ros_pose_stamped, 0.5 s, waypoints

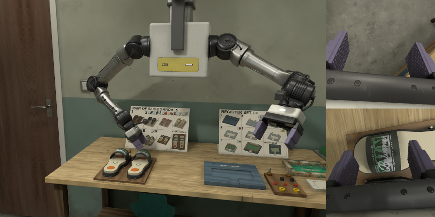R 99 -190 132, -5 58 -82, 100 7 -1, 81. L 565 376 354, 45 -45 -77, -71 -71 0, 94. Base. Camera 1324 206 576, -96 -22 -19, -22 97 1
right_pose: {position: {x: 0.0992, y: -0.1898, z: 0.1319}, orientation: {x: -0.649, y: -0.698, z: -0.205, w: 0.224}}
right_gripper: {position: 0.0806}
left_pose: {position: {x: 0.5649, y: 0.3756, z: 0.3543}, orientation: {x: 0.869, y: -0.360, z: 0.313, w: 0.129}}
left_gripper: {position: 0.0940}
base: {forward: 0.0000, left: 0.0000, turn_left: 0.000}

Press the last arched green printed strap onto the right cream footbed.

right_pose: {position: {x: 0.1037, y: -0.2445, z: 0.2209}, orientation: {x: -0.649, y: -0.698, z: -0.204, w: 0.223}}
right_gripper: {position: 0.0940}
left_pose: {position: {x: 0.5651, y: 0.3750, z: 0.3541}, orientation: {x: 0.869, y: -0.360, z: 0.313, w: 0.129}}
base: {forward: 0.0000, left: 0.0002, turn_left: 0.000}
